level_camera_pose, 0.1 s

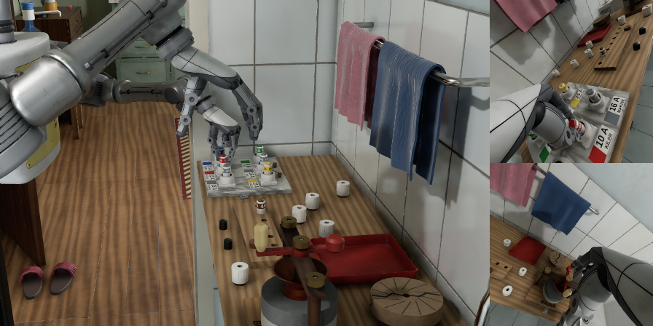R -47 323 1035, 0 100 0, 100 0 -4, 104, tips 9 -10 133, 25 112 135, 7 113 135, -11 113 131. L -62 641 1771, 0 100 0, -91 0 41, 7, tips 16 -33 134, 17 -64 135, 7 -49 68, -11 -46 60. Base. Camera 1492, 0 35 94, 100 0 0
R488581509500600500600500496104t500500500i500500500m500500500r500500500 L485660693500600500409500541007t500500500i500500500m500500500r500500500 B500500500

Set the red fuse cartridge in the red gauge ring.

L485661693500600500409500541000t502480493i503520492r500501500
